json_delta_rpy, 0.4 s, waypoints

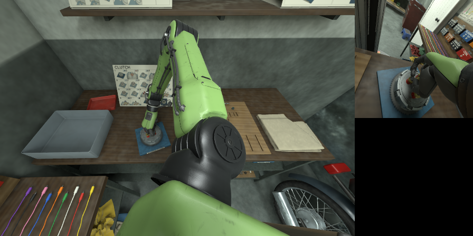R 355 -342 96, -1 1 -100, -1 100 1, 0, tips 12 37 107, 25 53 108, 7 44 70, -10 41 62. Base. Head -66 52. Camera 80 -68 690, 25 -56 -79, -91 -41 0

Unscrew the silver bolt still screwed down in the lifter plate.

{"arm": {"position": {"x": 0.0, "y": -0.7, "z": -0.7}, "rotation": {"roll": 0.1, "pitch": 0.0, "yaw": -0.1}, "grip": 0.03, "thumb": {"thumb_x": 2.2, "thumb_y": -4.2, "thumb_z": -1.0}, "index": {"index_x": -2.0, "index_y": 6.7, "index_z": 0.0}, "middle": {"middle_x": 0.0, "middle_y": 0.2, "middle_z": -1.6}, "ring": {"ring_x": 0.0, "ring_y": 1.0, "ring_z": -0.8}}, "base": {"forward": 0.3, "left": 0.0, "turn_left": 0.0}}
